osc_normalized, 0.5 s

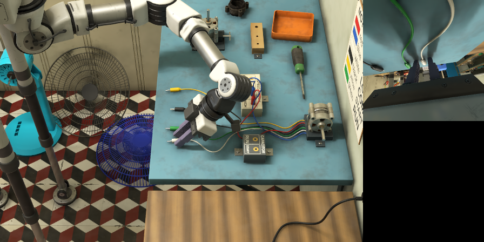R 629 -223 16, -64 -6 -76, 10 -100 0, 22. Camera 684 -1260 1238, -3 67 -74, 100 0 -4

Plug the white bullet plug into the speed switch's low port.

[0.000, 0.000, 0.000, 0.000, 0.000, 0.000, 0.99]
